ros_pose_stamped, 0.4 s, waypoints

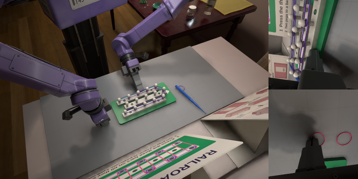R 450 -215 22, 2 14 -99, -99 16 0, 1. L 423 -13 32, 81 -20 -55, -54 14 -83, 0. Base. Camera 760 -313 612, -48 38 -79, 64 77 -1
right_pose: {position: {x: 0.4498, y: -0.2146, z: 0.0221}, orientation: {x: -0.648, y: 0.759, z: 0.045, w: 0.052}}
right_gripper: {position: 0.0015}
left_pose: {position: {x: 0.4232, y: -0.0131, z: 0.0321}, orientation: {x: -0.542, y: 0.695, z: -0.372, w: 0.292}}
left_gripper: {position: 0.0000}
base: {forward: 0.0000, left: 0.0000, turn_left: 0.000}

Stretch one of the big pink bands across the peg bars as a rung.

right_pose: {position: {x: 0.4290, y: -0.2114, z: 0.0527}, orientation: {x: -0.648, y: 0.759, z: 0.047, w: 0.051}}
right_gripper: {position: 0.0032}
left_pose: {position: {x: 0.4237, y: -0.0131, z: 0.0244}, orientation: {x: -0.550, y: 0.698, z: -0.362, w: 0.280}}
base: {forward: 0.0000, left: 0.0001, turn_left: -0.001}
